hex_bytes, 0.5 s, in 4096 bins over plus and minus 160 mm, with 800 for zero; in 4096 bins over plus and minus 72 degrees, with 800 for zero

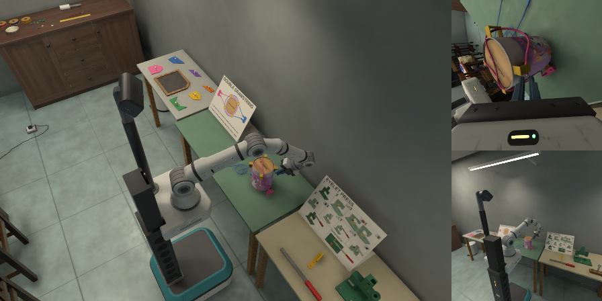R 279 1540 1159, -63 76 17, 73 65 -19, 8. Base. Camera 1718, -1 76 66, 100 2 0

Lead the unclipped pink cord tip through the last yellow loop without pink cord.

7FC7FF86780D7FD804FF2800800800
